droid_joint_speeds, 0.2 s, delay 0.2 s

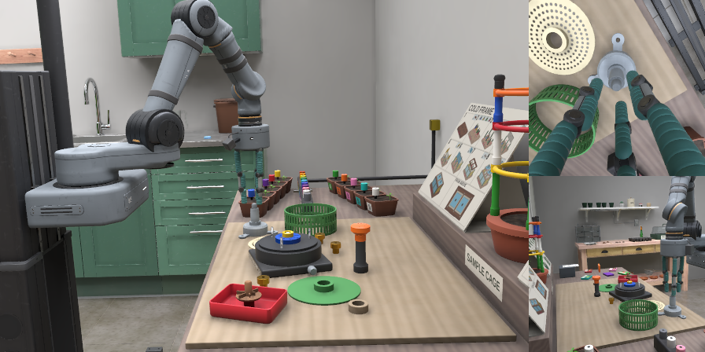R joints -14 -32 21 124 -11 41 -60, 419 248 112, 0 0 -100, -100 -10 0, 37. Torso joints 744. Base. Camera 514 -1223 439, -4 98 -18, 100 4 -4

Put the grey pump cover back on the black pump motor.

[0.03, -0.03, 0.21, 0.04, 0.13, -0.29, -0.01, 0.86, 0.000, 0.000, 0.000, 0.00]
